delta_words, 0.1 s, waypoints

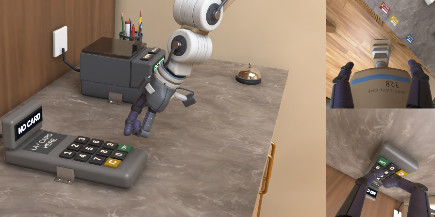R -42 496 1043, -48 86 16, 17 27 -95, 0, tips 0 0 147, 0 11 108. L 264 114 510, 0 100 0, -48 0 88, 126, tips 0 75 146, 0 -74 147. Camera 587, 2 39 92, 100 -6 0

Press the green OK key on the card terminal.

R right 40 up 70 near 15 tipaway 0i500500500 L right 1 near 1 tipaway 0
